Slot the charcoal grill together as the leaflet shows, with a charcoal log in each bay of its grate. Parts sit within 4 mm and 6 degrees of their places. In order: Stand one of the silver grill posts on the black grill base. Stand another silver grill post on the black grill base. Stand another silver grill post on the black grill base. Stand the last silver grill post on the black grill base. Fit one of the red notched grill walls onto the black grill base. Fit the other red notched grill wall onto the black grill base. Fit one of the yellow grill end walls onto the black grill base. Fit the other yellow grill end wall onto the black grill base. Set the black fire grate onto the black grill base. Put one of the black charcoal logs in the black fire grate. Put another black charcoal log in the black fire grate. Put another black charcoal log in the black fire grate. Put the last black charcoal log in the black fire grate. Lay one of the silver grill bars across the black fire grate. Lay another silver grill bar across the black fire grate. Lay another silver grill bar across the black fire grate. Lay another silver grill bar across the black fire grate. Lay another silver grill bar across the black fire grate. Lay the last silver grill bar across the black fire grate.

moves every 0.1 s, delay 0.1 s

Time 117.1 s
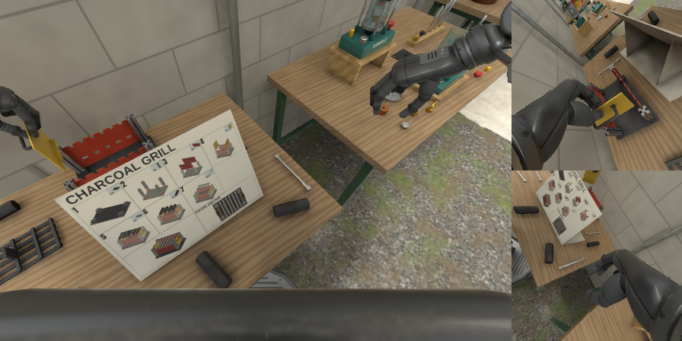C558 R572589345500600500405500532040t515519624i523574626m507574625r490541567l479539560e627541271 L364600339500600501420500440000t516459625i523446626m507446625r490457556l478458551e360548253 E500558

L496503493t501482493
L497502494
L499501497500499501500
hold
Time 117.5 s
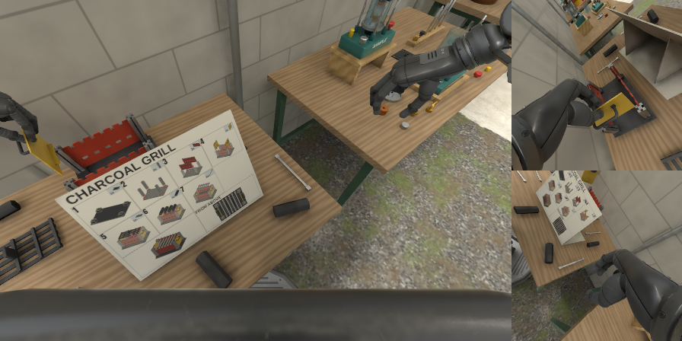C558 R572588346500600500405500532040t515519624i523574626m507574625r490541567l479539560e627541271 L362602337500600501420500439000t515459625i523446626m507446625r490457556l478458551e360548251 E500558

hold
hold
L501499499500501500500
L501501499
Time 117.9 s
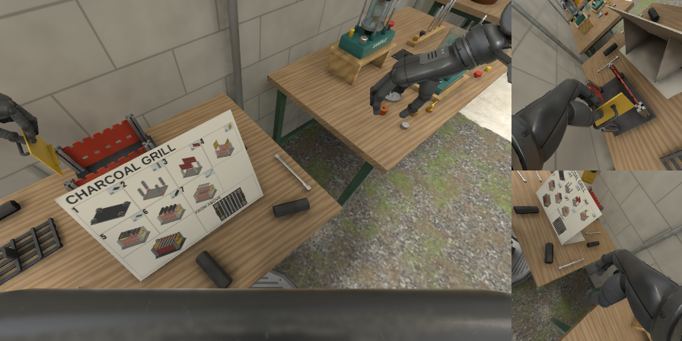C558 R572588346500600500405500532040t515519624i523574626m507574625r490541567l479539560e627541271 L362603337499600501421500439000t515459625i523446626m507446625r490457556l478458551e360548250 E500558

L501505499500502499500
L501508500500502499500
L501507500500502499500
L501504500
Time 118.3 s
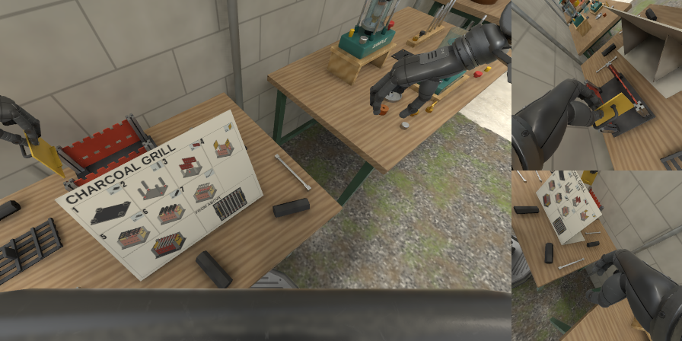C558 R572588346500600500405500532040t515519624i523574626m507574625r490541567l479539560e627541271 L362605337500600501420501441000t515459625i523446626m507446625r490457556l478458551e360549252 E500558

hold
hold
hold
hold
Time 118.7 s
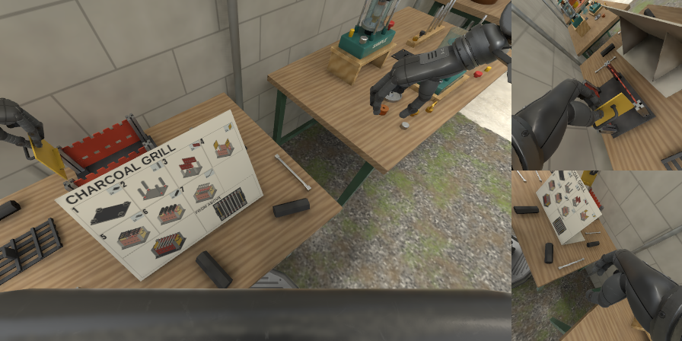C558 R572588346500600500405500532040t515519624i523574626m507574625r490541567l479539560e627541271 L362607337501600501419501441000t515459625i523446626m507446625r490457556l478458551e360549252 E500558

hold
hold
L501498498500500499500
L501499498
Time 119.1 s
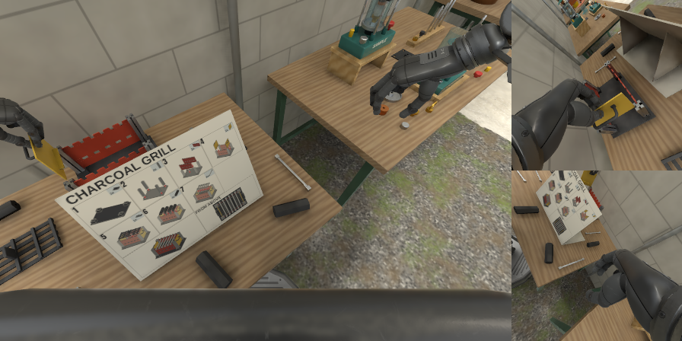C558 R572588346500600500405500532040t515519624i523574626m507574625r490541567l479539560e627541271 L362607337501600501419501441000t515459625i523446626m507446625r490457556l478458551e360549252 E500558

L500500498500501498500
L501502499
L501505499
L501506499
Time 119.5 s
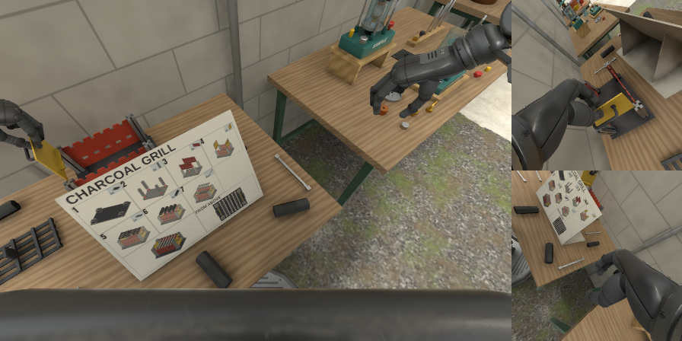C558 R572588346500600500405500532040t515519624i523574626m507574625r490541567l479539560e627541271 L362608337503600501419503442000t515459625i523446626m507446625r490457556l478458551e360549253 E500558

L501505499
L501503499
hold
hold
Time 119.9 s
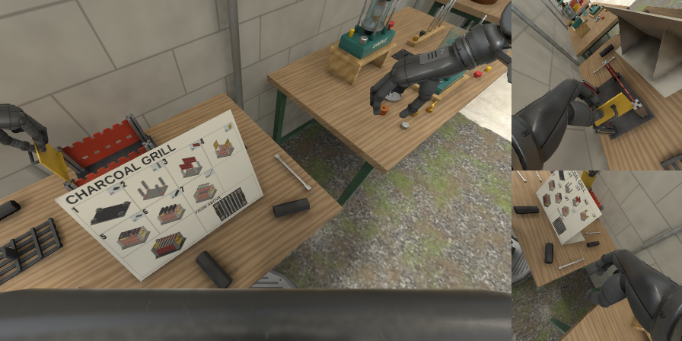C558 R572588346500600500405500532040t515519624i523574626m507574625r490541567l479539560e627541271 L362611337503600501419503442000t515459625i523446626m507446625r490457556l478458551e360549253 E500558

hold
L501501500
L501507500
L501515499
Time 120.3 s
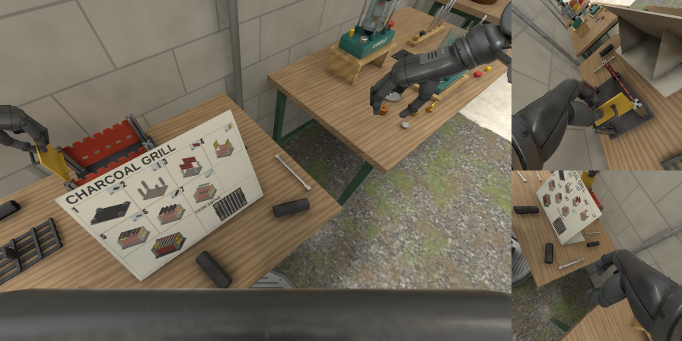C558 R572588346500600500405500532040t515519624i523574626m507574625r490541567l479539560e627541271 L362612337503600501419503442000t515459625i523446626m507446625r490457556l478458551e360550253 E500558

L502522499
L501529499
L501533500
L501532499
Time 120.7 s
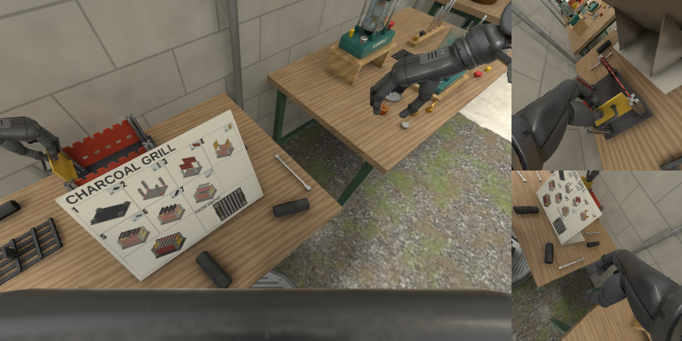C558 R572588346500600500405500532040t515519624i523574626m507574625r490541567l479539560e627541271 L362622337503600501419503442000t515459625i523446626m507446625r490457556l478458551e361551255 E500558

L501529499
L501521499
L501513499
L501506499
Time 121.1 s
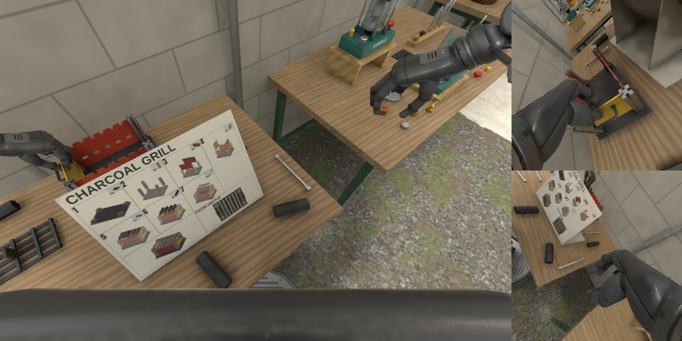C558 R572588345500600500405500532040t515519624i523574626m507574625r490541567l479539560e627541271 L362633337503600501419503442000t515459625i523446626m507446625r490457556l478458551e362554259 E500558

hold
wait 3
Lt501491497i500504498m499504498
L501497500t499500500i500501500m500501500
L501492499t500501500i500499500m500499500
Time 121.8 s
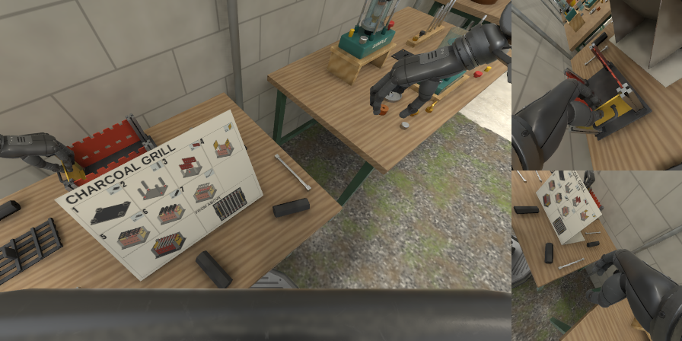C558 R572589346500600500405500532040t515519624i523574626m507574625r490541567l479539560e627541271 L362635337503600501419503442000t515459625i523446626m507446625r490457556l478458551e362555260 E500558

L501486499t500501500i499498500m500498500
L501477498500502500500t500501500i499497500m500497500
L502472496500504500500t500502500i500497500m500497500
L504473493499509501500t500508500i500492500m500492500r500502503l501501503
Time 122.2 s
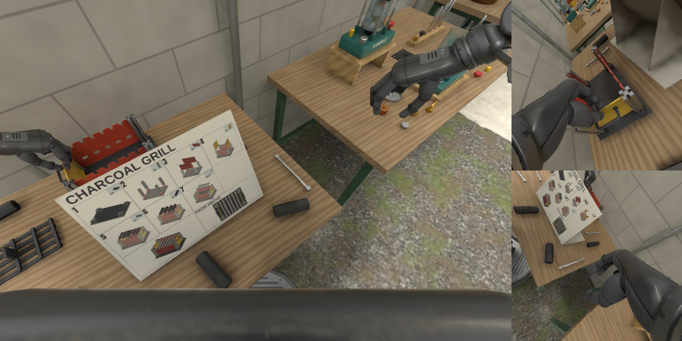C558 R572589346500600500405500532040t515519624i523574626m507574625r490541567l479539560e627541271 L362630337503600501418503443003t515462625i523444626m507444625r490457556l478458551e361554258 E500558

L505479489499513501500t500513500i500488500m500488500r500501503l500501503
L506486486499517501500t500515500i500486500m500486500r500502507l501502506e499494499
L507492485500520501500e500495502
L508495484500521501500i501496500r500500504l500500503
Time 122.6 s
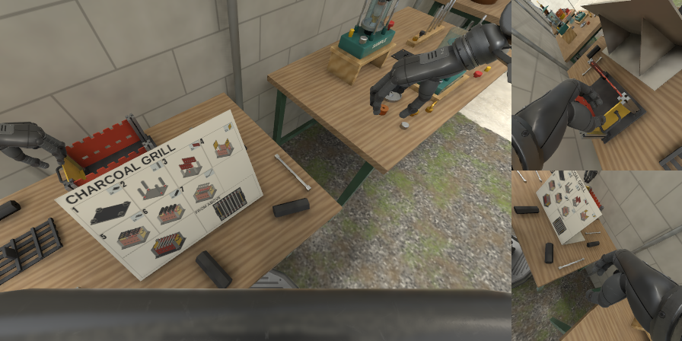C558 R572589346500600500405500532040t515519624i523574626m507574625r490541567l479539560e627541271 L363622333502600500410501456026t515473625i523432626m507432626r490459560l478460554e361552256 E500558

L508498483499521501500r500500502l500500502
L507498483499520500500r500500502
L507499484499520500500
L506499487500517501500l501500501
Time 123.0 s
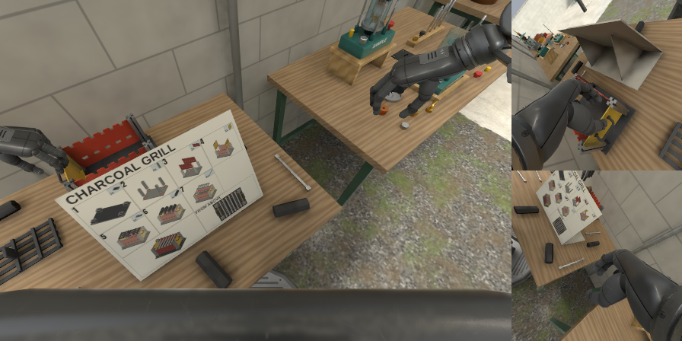C558 R572589346500600500405500532040t515519624i523574626m507574625r490541567l479539560e627541271 L366621327500600499401500484036t515479625i524428626m507427626r490459564l478461558e361551257 E500558

L505499490500513501500r500501501
L503499493500508500500l501500501
L502499496500504500500
hold
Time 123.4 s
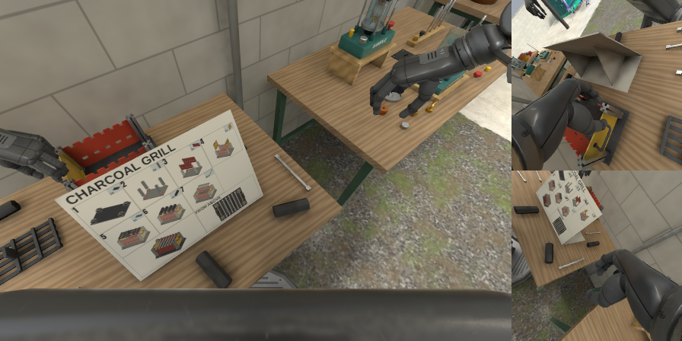C558 R572589346500600500405500532040t515519624i523574626m507574625r490541567l479539560e627541271 L368621322499600499400499502036t515479625i524428626m507427626r490460566l479461559e361551257 E500558

hold
L501498499500500500500
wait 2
B498501500
B494505500
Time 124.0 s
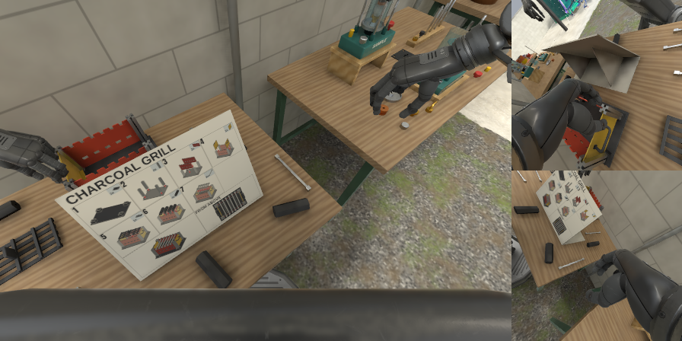C558 R572589346500600500405500532040t515519624i523574626m507574625r490541567l479539560e627541271 L368621322499600499400499504036t515479625i524428626m507427626r490460566l479461559e361551256 E500558

B487511501
B480517501
B474523501
L497500497 B468528501
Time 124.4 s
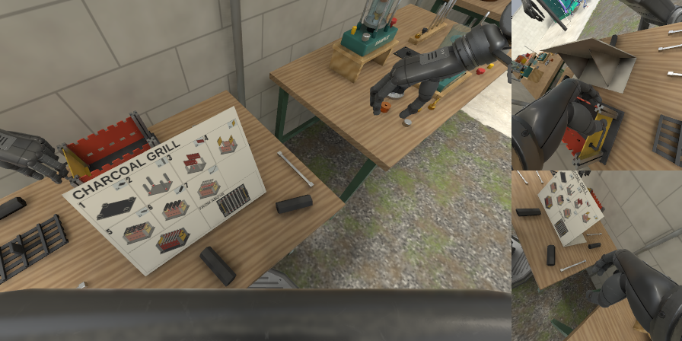C558 R571589345499600500405500532040t515519624i523574626m507574625r490541567l479539560e626541269 L368620321499600499400499504036t515479625i524428626m507427626r490460566l479461559e359551254 E500558

B463532502
B458535502
B454539502
B451541502
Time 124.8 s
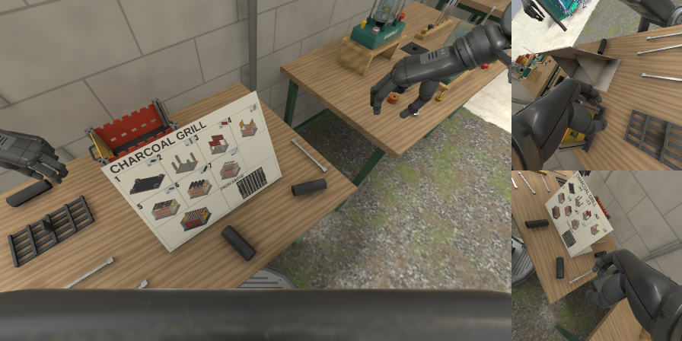C558 R572589345500600500405500532040t515519624i523574626m507574625r490541567l479539560e627541270 L368621322499600499400499504036t515479625i524428626m507427626r490460566l479461559e360551256 E500558

B449543503
B447545503
B447545502
B447545502
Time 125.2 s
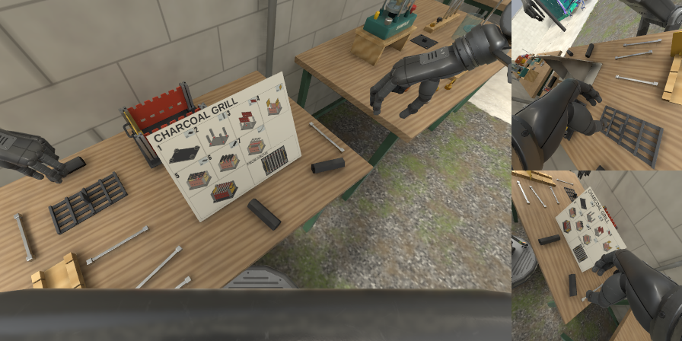C558 R572589345500600500405500532040t515519624i523574626m507574625r490541567l479539560e627541271 L368621322499600499400499504036t515479625i524428626m507427626r490460566l479461559e360551256 E500558

B448544502
B450542503
B453539502
B458536502
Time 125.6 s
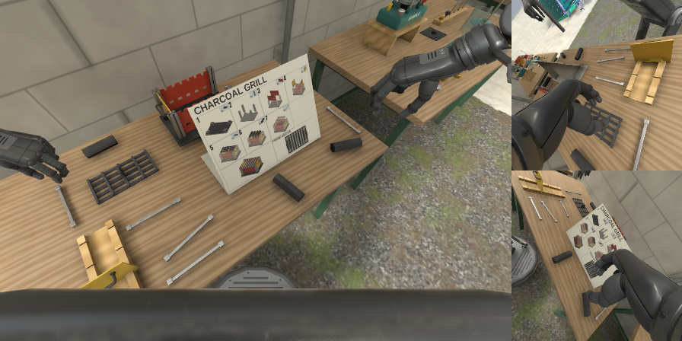C558 R572589346500600500405500532040t515519624i523574626m507574625r490541567l479539560e627541271 L368621322499600499400500504036t515479625i524428626m507427626r490460566l479461559e361551257 E500558

B462533502
B467528502
B473523501
B479518501
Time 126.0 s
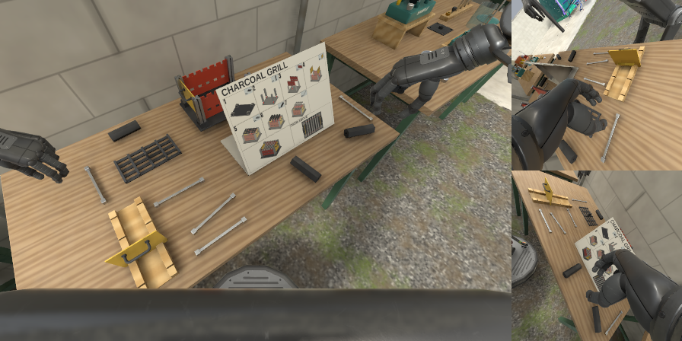C558 R572588346500600500405500532040t515519624i523574626m507574625r490541567l479539560e628541271 L368621322500600499400500504036t515479625i524428626m507427626r490460566l479461559e361551257 E500558

B486512501
B492506500
hold
hold
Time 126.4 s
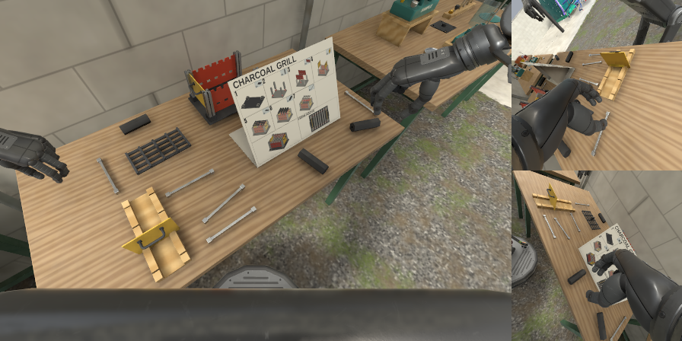C558 R572588346500600500405500532040t515519624i523574626m507574625r490541567l479539560e628541272 L369621323500600500400500504036t515479625i524428626m507427626r490460566l479461559e362551258 E500558

hold
hold
hold
hold
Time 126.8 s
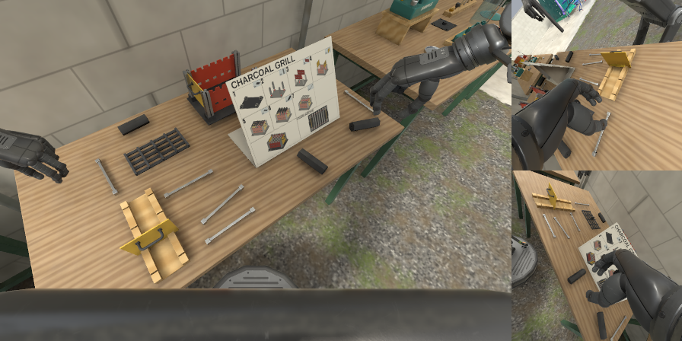C558 R572589345500600500405500532040t515519624i523574626m507574625r490541567l479539560e627541270 L368621322499600499400499504036t515479625i524428626m507427626r490460566l479461559e360551256 E500558

hold
hold
hold
L503499499500501500500
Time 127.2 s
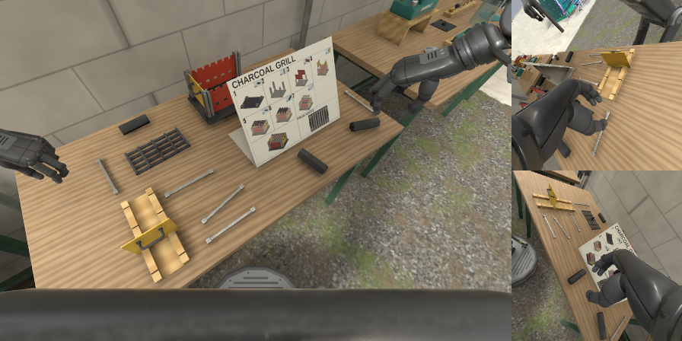C558 R572589346500600500405500532040t515519624i523574626m507574625r490541567l479539560e627541271 L368621322499600499400499504036t515479625i524428626m507427626r490460566l479461559e361551257 E500558

L507499497500503500500
L515498493500507500500
L523497489500511501500
L533497485500515501500
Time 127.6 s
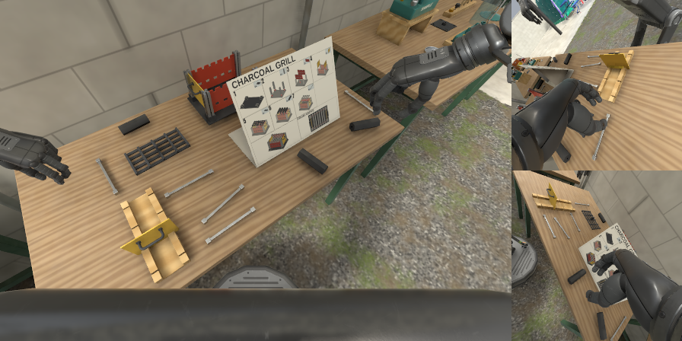C558 R572589346500600500405500532040t515519624i523574626m507574625r490541567l479539560e627541271 L371621321499600499400499508036t515479625i524428626m507427626r490460566l479461559e361551256 E500558

L540498481500518501500
L546500479500520500500
L547502478501521500500
L548504476501521501500
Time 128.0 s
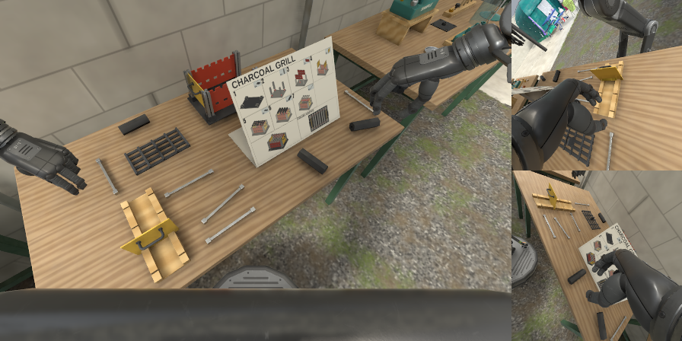C558 R572589346500600500405500532040t515519624i523574626m507574625r490541567l479539560e627541271 L385620314498600500405498531036t515479625i524428626m507427626r490460566l479461559e360551253 E500558

L549506475500521501500
L549508475500521500500
L548509475500521500500
L547512475500520500500e504501520
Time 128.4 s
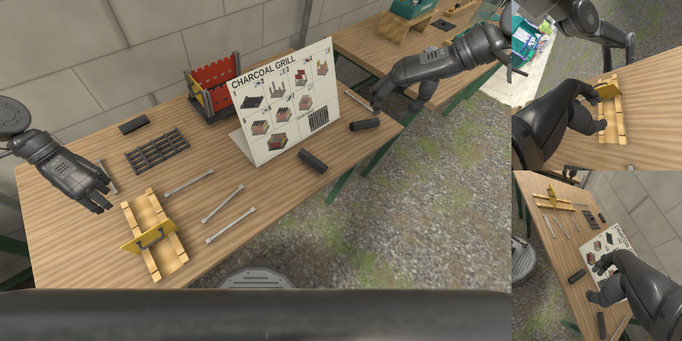C558 R572589346500600500405500532040t515519624i523574626m507574625r490541567l479539560e627541271 L404623305496600502418496557036t515479625i524428626m507427626r490460566l479461559e360551255 E500558

L545514477500519500500
L538516481501516500500
L530518484500513500500
L519517490500508500500
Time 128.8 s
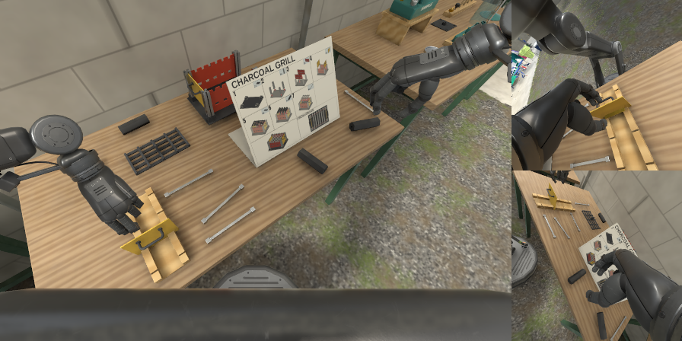C558 R572589346500600500405500532040t515519624i523574626m507574625r490541567l479539560e627541271 L421628296496600503436495576036t515479625i524428626m507427626r490460566l479461559e362552263 E500558

L509514495500504499500
L503509498
L500505499
hold
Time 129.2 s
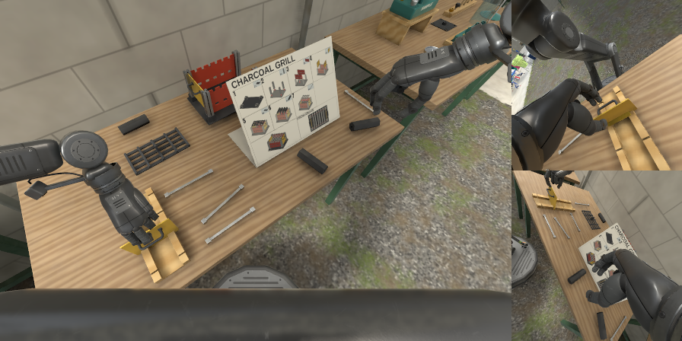C558 R572589346500600500405500532040t515519624i523574626m507574625r490541567l479539560e627541271 L427634293497600503442496581036t515479625i524428626m507427626r490460566l479461559e364555268 E500558

hold
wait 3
L499500500
hold
hold
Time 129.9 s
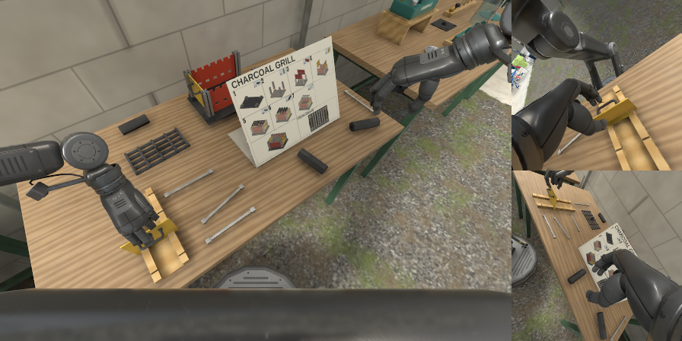C558 R572589346500600500405500532040t515519624i523574626m507574625r490541567l479539560e627541271 L427635293497600503442496581036t515479625i524428626m507427626r490460566l479461559e364555268 E500558

hold
L500501499t500492500i500506500m500506500
L500503499m500512500
L500508498501501501500i500507500
L500514498502500501500t500494499i500507499
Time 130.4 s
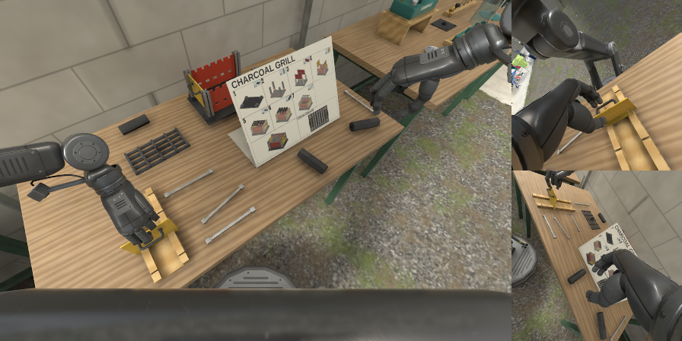C558 R572589346500600500405500532040t515519624i523574626m507574625r490541567l479539560e627541271 L426636293497600503442495581023t515472625i524433626m507435626r490460566l479461559e364555268 E500558

L501517497502500501500t501495498i499504499m500501499
L500517498502500501500t501489497i499505498m499503498r500499498l500500499
L500512498t500499500i499500500m500501500r500499500l500501500
L500506499t500496499i500502500m500504499r500500499l500500499
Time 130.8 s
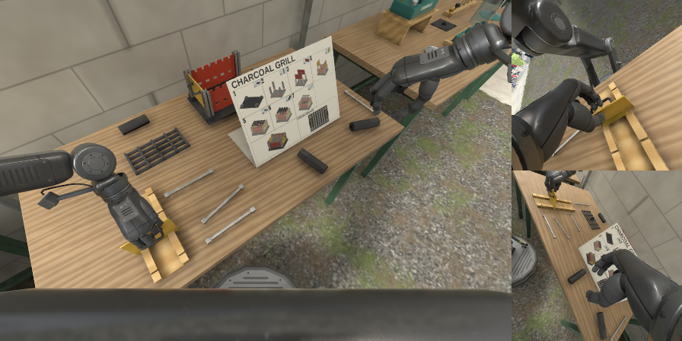C558 R572589346500600500405500532040t515519624i523574626m507574625r490541567l479539560e627541271 L427643293495600506442492581009t516464623i523439624m506440624r490460565l479461559e365557270 E500558

Lt501492497i500505499m500505498r500500497l500500497
L500500500t501487495i499507498m499506497r500500497l501500497
Lt499505502i500499501m500496502r500500502l500500502
Lt499508503i501496502r500500502l500500502
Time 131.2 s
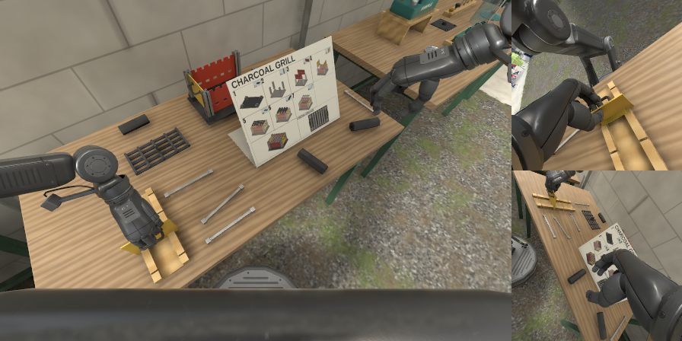C558 R572589346500600500405500532040t515519624i523574626m507574625r490541567l479539560e627541271 L426644293495600506442492581000t516460622i523444623m506445623r490460563l479461556e365558270 E500558

Lt499510504m501494503r500500502l500500502
Lt500504501m500498500r500500501l500500501
Lt500496500i500503500m500503500
Lt500491499i500505500m500506500
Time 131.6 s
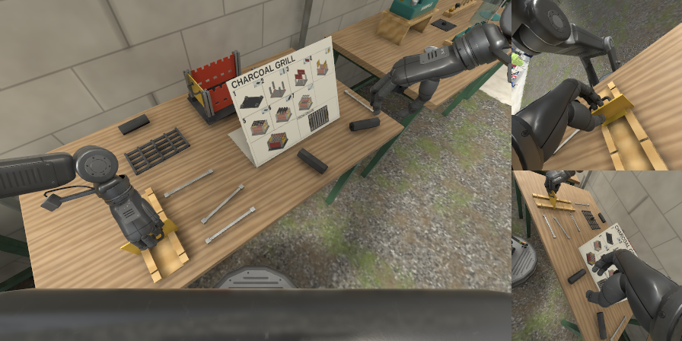C558 R572589346500600500405500532040t515519624i523574626m507574625r490541567l479539560e627541271 L427644293495600506442492581014t515469625i524440626m506439625r490460566l478461559e365558270 E500558

Li500506500m500505500
Lt500494500i500506500m500506500
Lt500499500i500506500m500506500
Lt501496499i499502499m500502499
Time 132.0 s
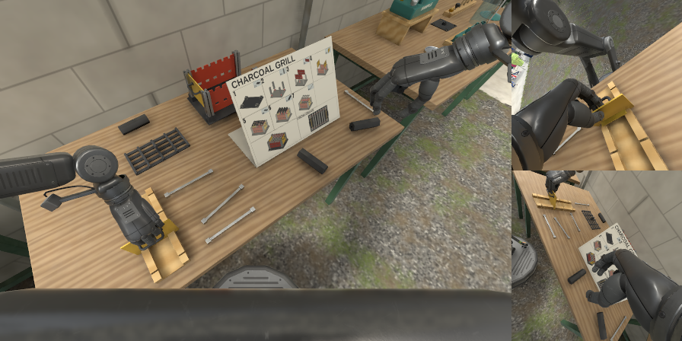C558 R572589346500600500405500532040t515519624i523574626m507574625r490541567l479539560e627541271 L427644293495600506442492581001t515461625i524446626m506445626r490460566l478461560e365558270 E500558

Lt501489495i498504497m499503497r500500497l501500498
Lt502482493i498507496m499505496
Lt502483493r500500497l501499497
Lt502483494i498509496m500508497r500500497l501499497
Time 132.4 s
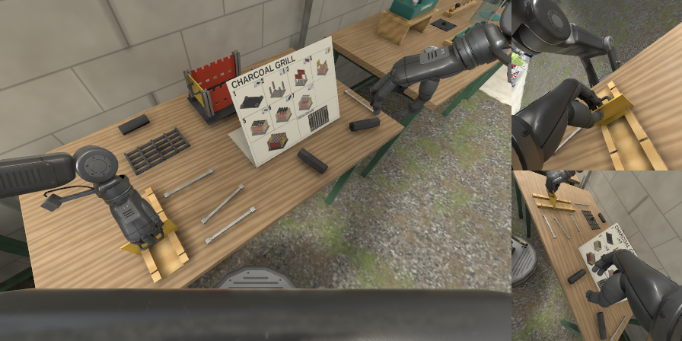C558 R572589346500600500405500532040t515519624i523574626m507574625r490541567l479539560e627541271 L427644293495600506442492581000t515460624i524446626m506446625r490460564l479461558e365558270 E500558

Lr500500497
Lr500500497l500500498
Lr500500497l500500498
L500498499
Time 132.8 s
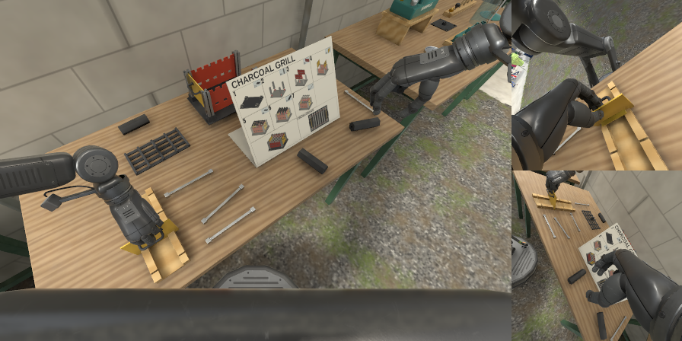C558 R572588346500600500405500532040t515519624i523574626m507574625r490541567l479539560e627541271 L427644293495600506442492581000t515460624i524447625m507447625r490460560l479460555e365558270 E500558

L500492500r500499497l500499498
L501485500500499500500
L502474504501498500500
L502465509500496500500m499508496r500499499l500499498e497486496
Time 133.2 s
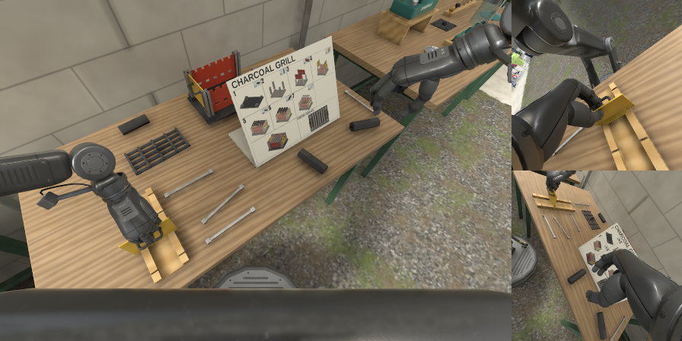C558 R572589345500600500405500532040t515519624i523574626m507574625r490541567l479539560e627541271 L427640293495600506441492581000t515460624i524447625m507446626r490459557l478459552e365557269 E500558

L504460520500491500500
L506459531499486500500
L508462541499483500500r499499499
L509463547500481500500
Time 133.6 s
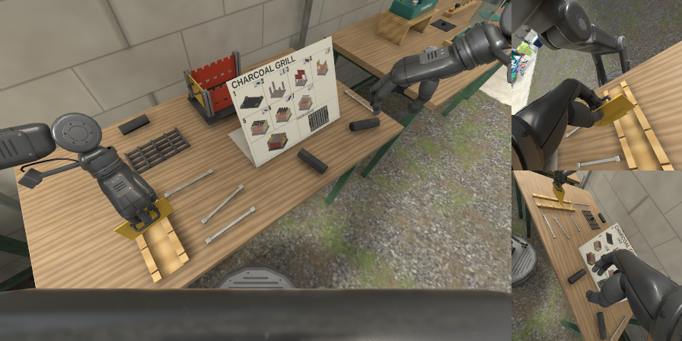C558 R572589346500600500405500532040t515519624i523574626m507574625r490541567l479539560e627541271 L428626302495600505431493572000t515460624i523447625m507446626r490458557l478458551e364553269 E500558

L509465549500480500500
L509466550500479499500
L510467551500479499500e512489524
L510468553500479499500e515487525
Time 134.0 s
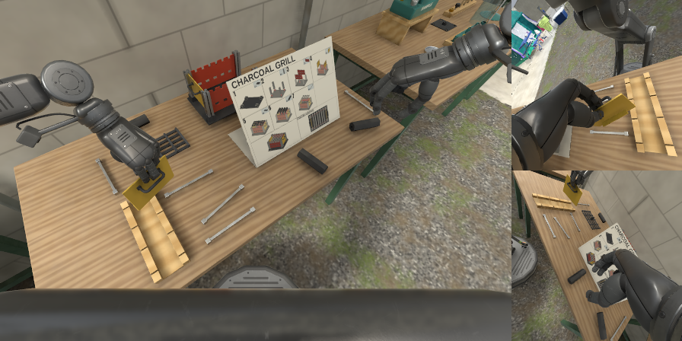C558 R572589345500600500405500532040t515519624i523574626m507574625r490541567l479539560e627541270 L432613321494600503414494550000t515460624i523447625m507446626r490458556l478458551e368550276 E500558

L511470554500479500500
L510472553500479500500
L510474552501479499500
L509476551501480499500e520490524
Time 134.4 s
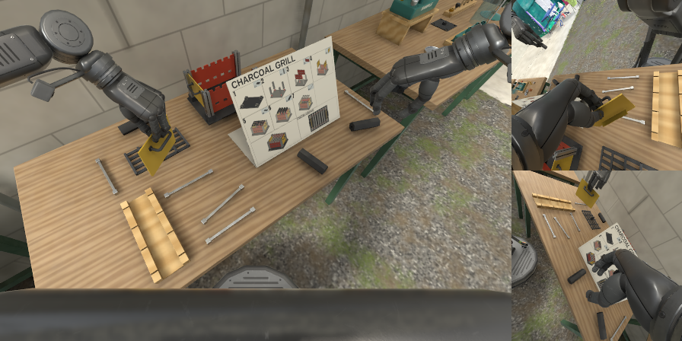C558 R572589345500600500405500532040t515519624i523574626m507574625r490541567l479539560e627541270 L436602343494600500403495524000t515460624i523447625m507446626r490458556l478458551e374546286 E500558

L508480543501484499500
L507484534501487500500
L504490521501492500500
L502494510501496500500
